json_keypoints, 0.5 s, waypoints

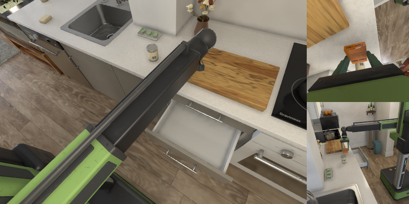R 13 872 976, -56 12 -82, -21 -98 0, 63. Camera 287 383 1544, -36 38 -85, 83 54 -11
{"arm": {"points": [80.3, 857.4, 1074.6, 22.1, 912.9, 976.3, 4.3, 831.6, 976.1]}}

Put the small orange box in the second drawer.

{"arm": {"points": [183.0, 696.0, 1075.3, 116.7, 735.9, 976.5, 112.8, 662.6, 976.8]}}
